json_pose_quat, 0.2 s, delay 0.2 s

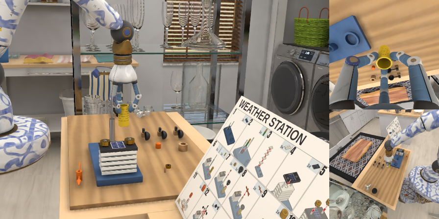R 470 51 1009, 1 0 -100, 76 65 1, 30, tips 0 -23 147, 20 12 147, -20 11 146. Base. Camera 281 -1132 1336, 26 93 -27, 96 -26 3
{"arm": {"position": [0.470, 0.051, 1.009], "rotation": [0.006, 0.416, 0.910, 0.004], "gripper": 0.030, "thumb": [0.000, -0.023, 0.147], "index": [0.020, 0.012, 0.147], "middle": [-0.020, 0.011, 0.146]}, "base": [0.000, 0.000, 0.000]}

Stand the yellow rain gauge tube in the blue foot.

{"arm": {"position": [0.415, -0.033, 1.018], "rotation": [0.005, 0.416, 0.909, 0.001], "gripper": 0.015, "thumb": [0.000, -0.009, 0.141], "index": [0.003, 0.001, 0.138], "middle": [-0.005, 0.003, 0.139]}}
